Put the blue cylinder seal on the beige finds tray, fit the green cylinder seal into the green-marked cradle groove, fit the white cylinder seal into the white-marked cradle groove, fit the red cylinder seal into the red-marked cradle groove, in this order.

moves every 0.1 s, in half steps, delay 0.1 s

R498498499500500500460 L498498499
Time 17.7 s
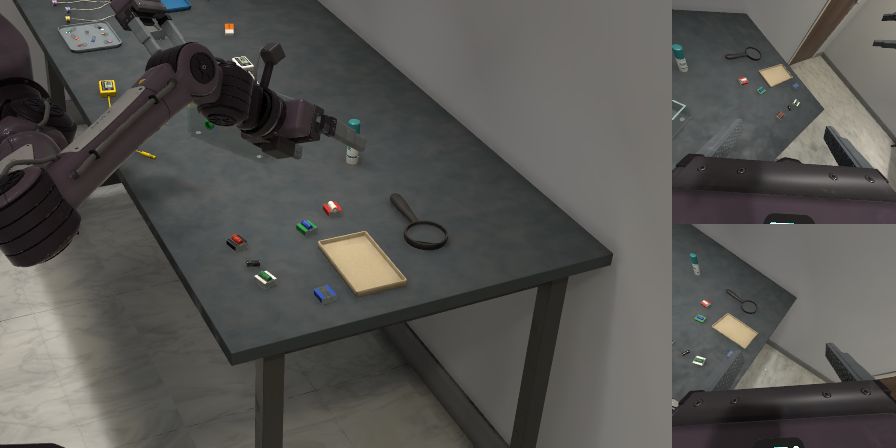C533 R507696606565560546575457449110e420671514 L434714722562560449466461414110e320696750

R496506509502502501460
R492518523501502503460
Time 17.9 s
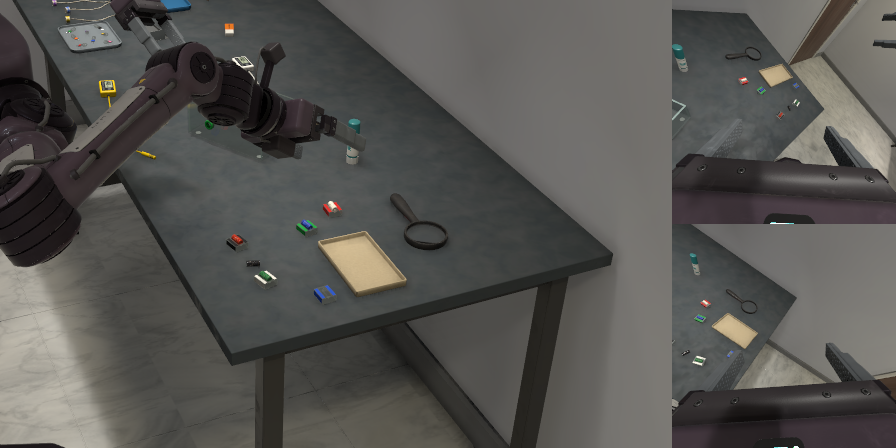C533 R507696606565560546575458449110e420671514 L434714722562560449466461414110e320696750

R489532543502504505500
R486546562503508508460
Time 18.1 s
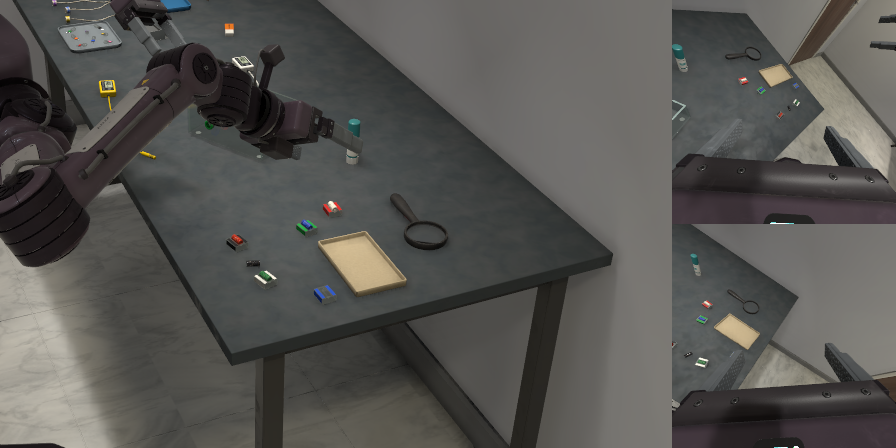C533 R506699610565561546575459448100e423671515 L434714722562560449466461414110e320696750

R486556573504510511460 L498500499
R483560578506510511460
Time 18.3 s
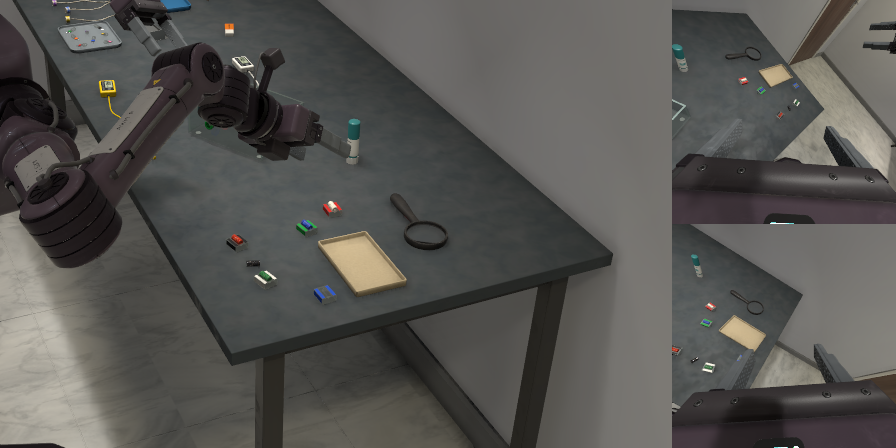C533 R504705618564563544575462445071e431673517 L434714722562560449466461414110e320696750

R483560578504510511473
R482560576504510511500e614596597
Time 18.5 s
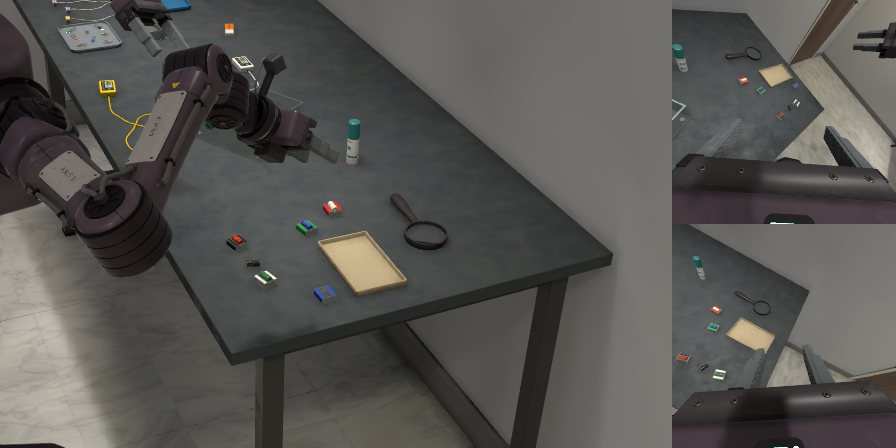C533 R503712626563565543574467441043e445679523 L434714722562560449466461414110e320696750

R482560577504508511500e586568595
R482558577504508511500e568540591
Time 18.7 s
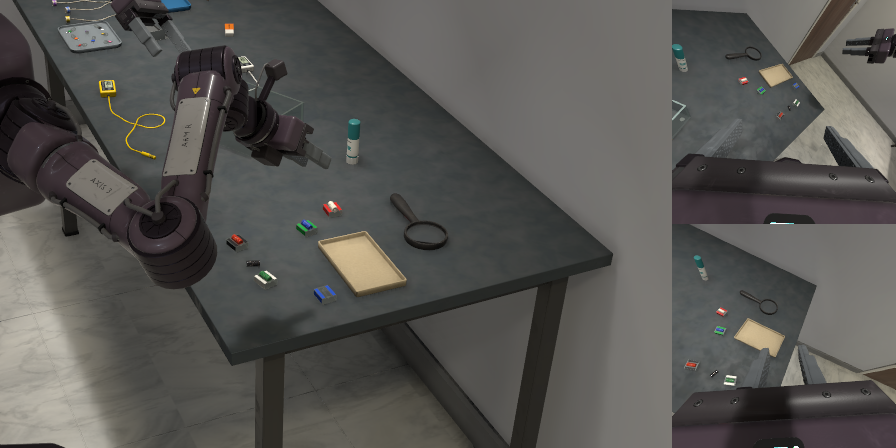C533 R501719635562567542573471438037e457690533 L434714722562560449466461414110e320696750

R482562577504510511500e557520586
R483562578504510511500e548508586
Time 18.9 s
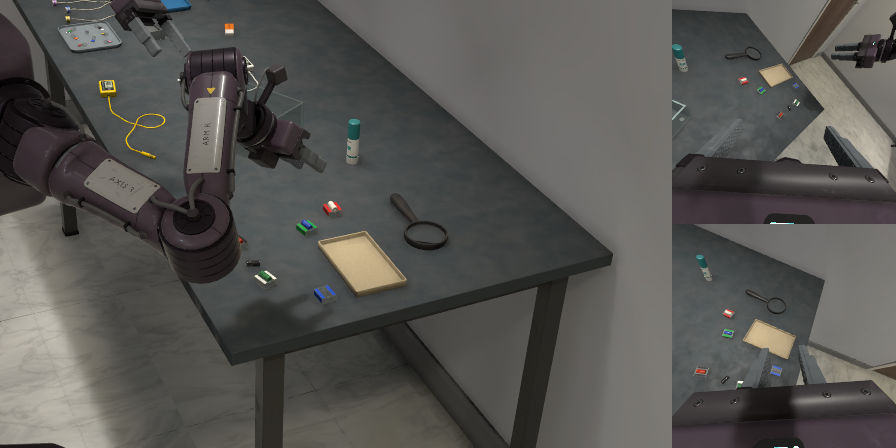C533 R500725644560569541572475436037e465695543 L434714722562560449466461414110e320696750

R484564576506510511500e537500581
R485564575506510511500e531494576
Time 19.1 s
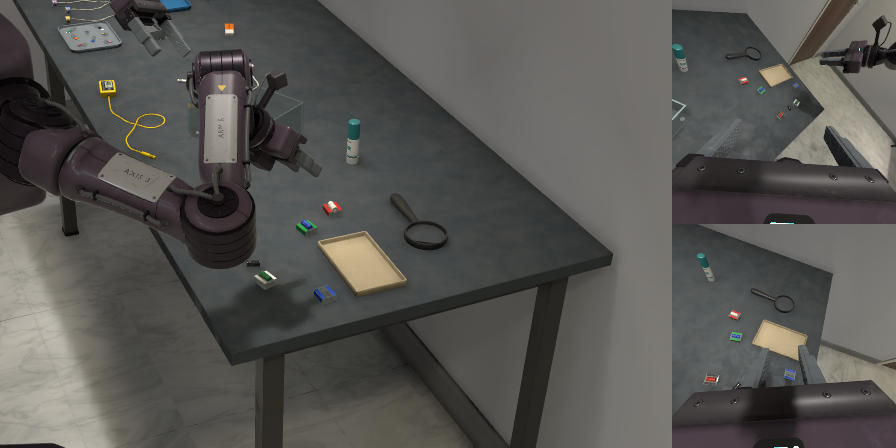C533 R498733653558571540571479432037e470696552 L434714722562560449466461414110e320696750

R486564573506510511500e526490576
R486564573506508511500e520500576
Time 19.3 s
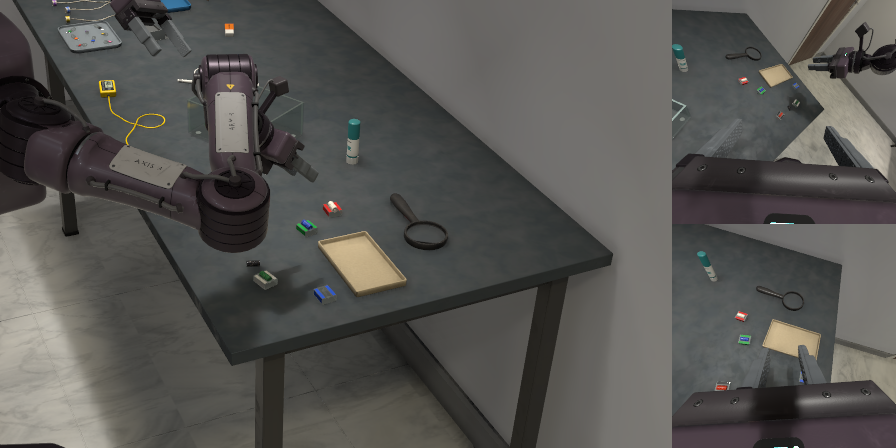C533 R497740661557572539569484429037e474695561 L434714722562560449466461414110e320695750

R489566572505508513500e514516575
R489568570505510513500
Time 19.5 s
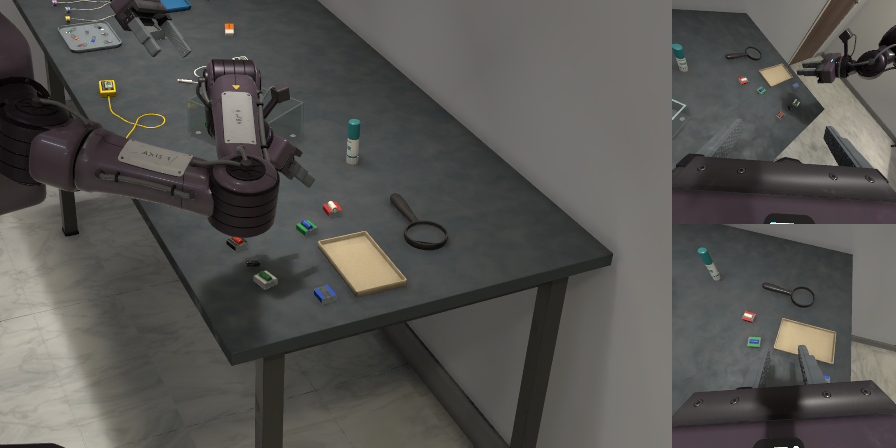C533 R495747670555574538567488427037e476695569 L434714722562560449466461414110e320696750

R490572568506510511500
R494576565506508511500
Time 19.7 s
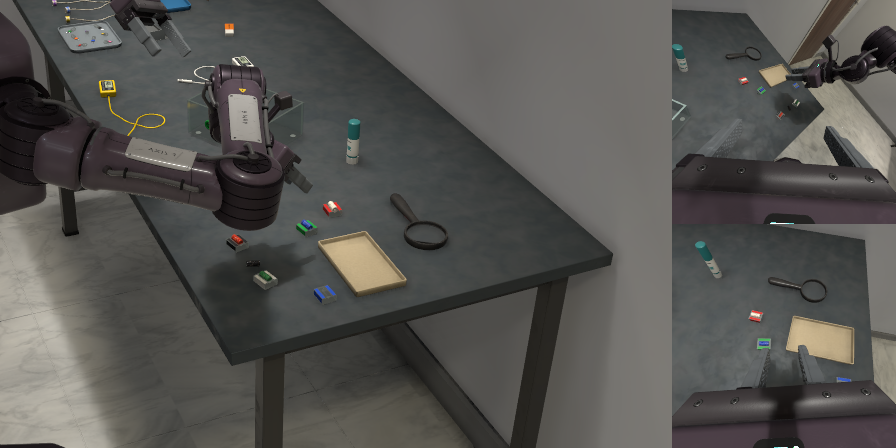C533 R495755678553576537564492424037e477698578 L434714722562560449466461414110e320696750

R498578556504508511500e492546551
R505578546505508509500e488546541
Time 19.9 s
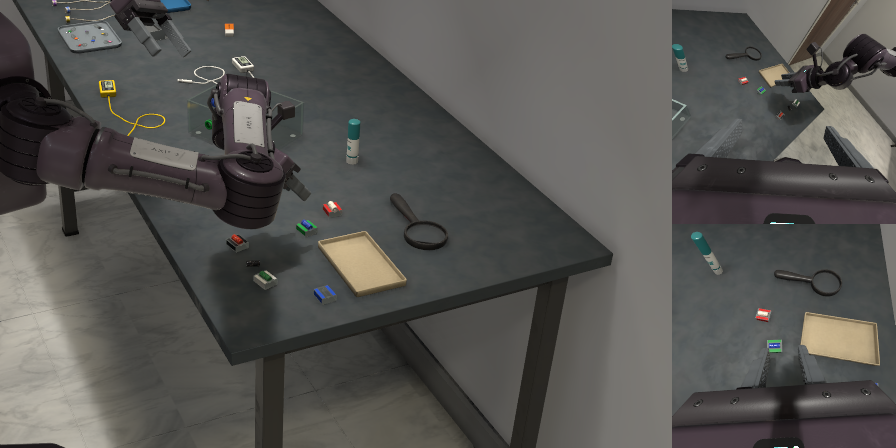C533 R494764685551578536562496422037e477702585 L434714722562560449466461414110e320696750

R507568532506506507500
R510550516
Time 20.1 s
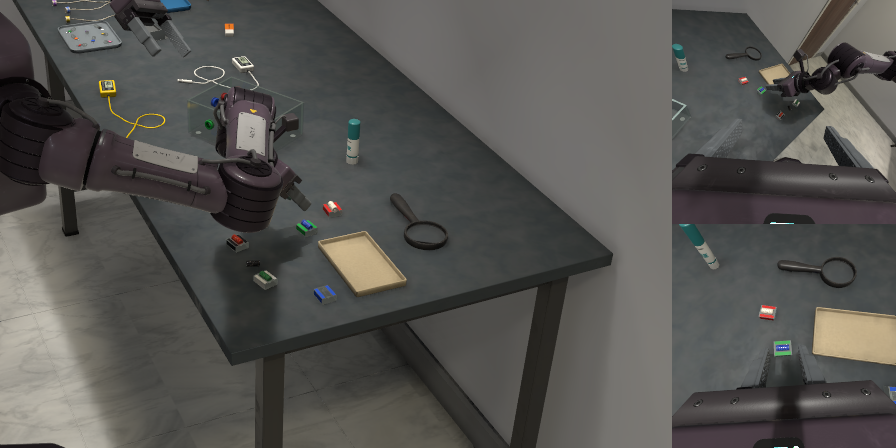C533 R495772690550579535560498420037e476707590 L434714722562560449466461414110e320696750

R506528505
hold
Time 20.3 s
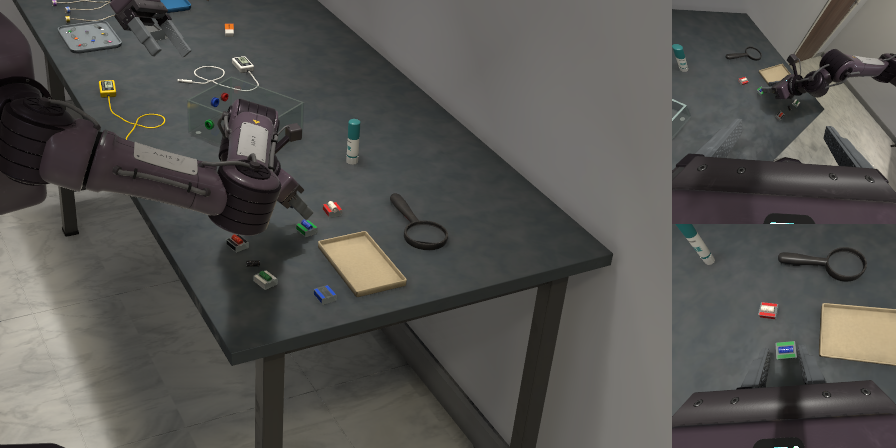C533 R496777692550579536559499419037e475709591 L434714722562560449466461414110e320696750

R500500496
R500500496
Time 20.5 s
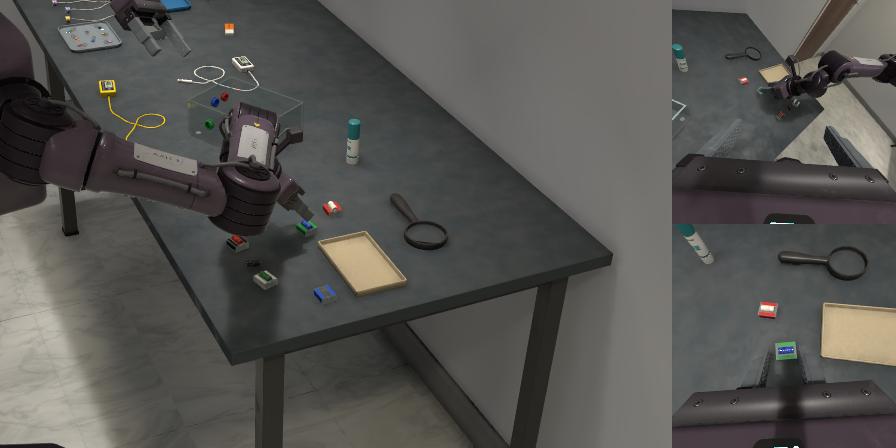C533 R496778692549579536559500419037e475710591 L434714722562560449466461414110e319696750

hold
R503504499
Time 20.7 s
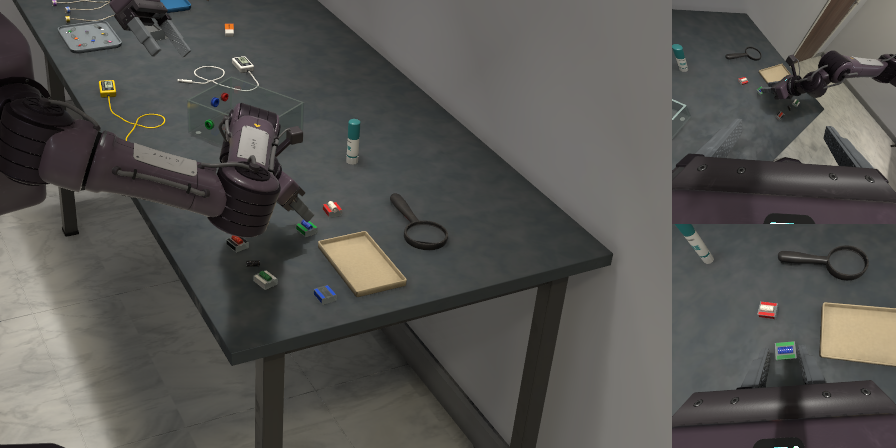C533 R496778692549579536559500420037e475710591 L434714722562560449466461414110e319696750

R508514502
R511522505500498500500
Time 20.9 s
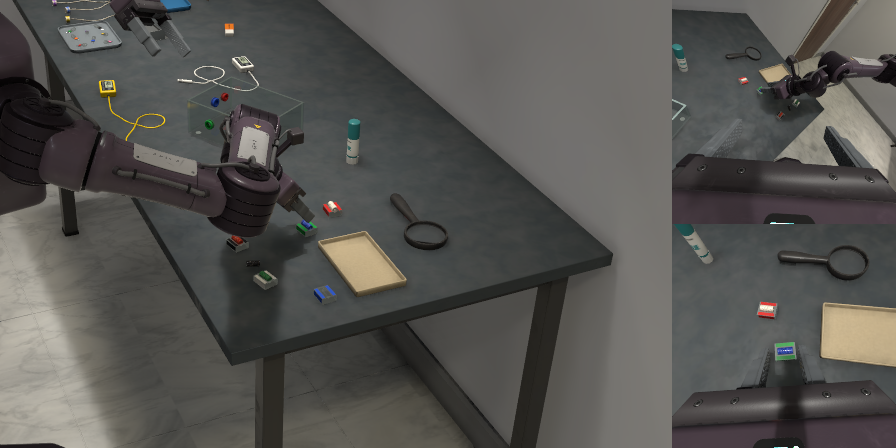C533 R497779692549579536559500420037e475710591 L434714722562560449466461414110e320696750

R514524507
R513520506
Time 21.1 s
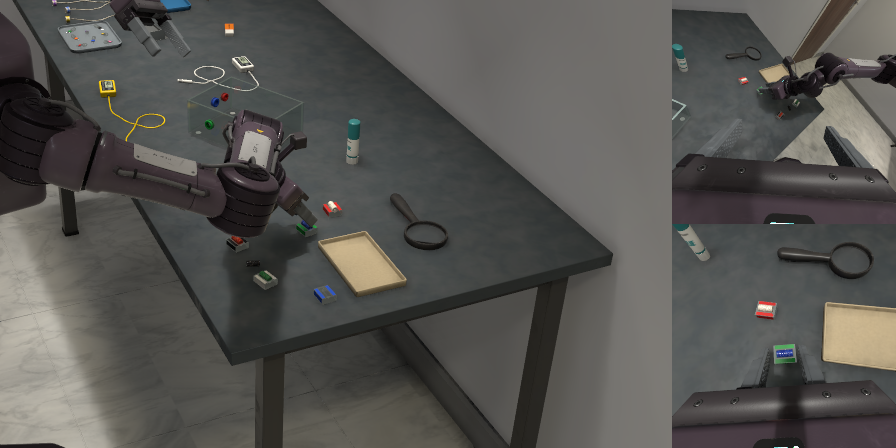C533 R498782693549579537560500420037e474710592 L434714722562560449466461414110e320696750

R507514503
R504506502500500500500
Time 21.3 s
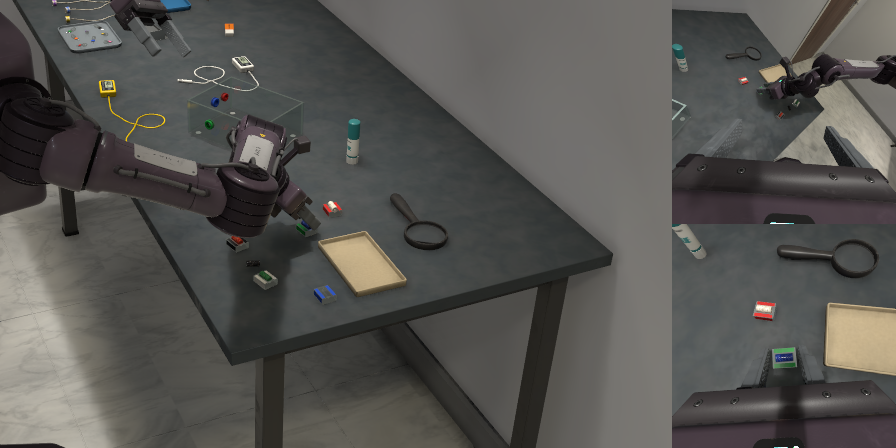C533 R500784694549579537560500420037e474711593 L434714722562560449466461414110e320696750

hold
hold
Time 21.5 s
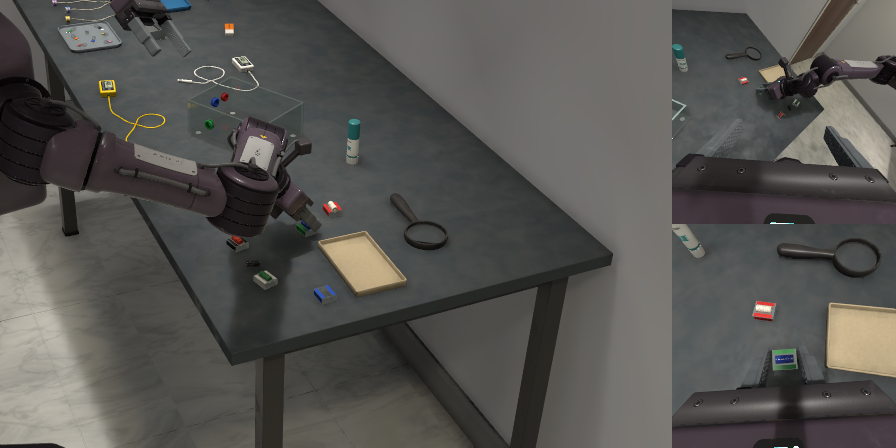C533 R500785694549579536560500420037e474711593 L434714722562560449466461414110e320696750

R501498498500500500482
hold
hold
